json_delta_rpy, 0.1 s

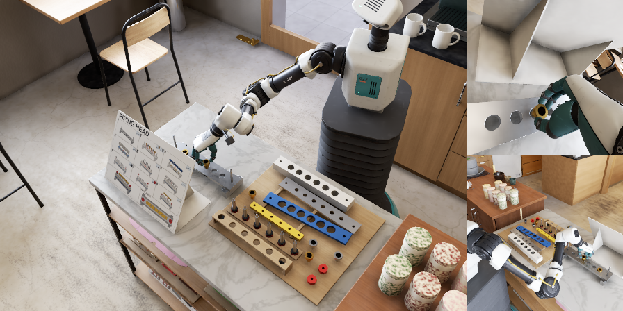R 462 -519 881, 1 -2 -100, 58 -81 2, 22, tips 16 27 124, 24 65 125, 6 64 125, -10 43 56, -22 42 51. Base. Camera 1489 112 2160, -62 -31 -73, -39 92 -6

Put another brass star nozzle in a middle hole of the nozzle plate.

{"arm": {"position": {"x": 0.1, "y": 0.0, "z": -3.7}, "grip": 0.08, "thumb": {"thumb_x": -1.0, "thumb_y": -7.0, "thumb_z": 2.0}, "index": {"index_x": 1.0, "index_y": 4.0, "index_z": 1.0}, "middle": {"middle_x": 0.5, "middle_y": 3.4, "middle_z": 0.5}}}
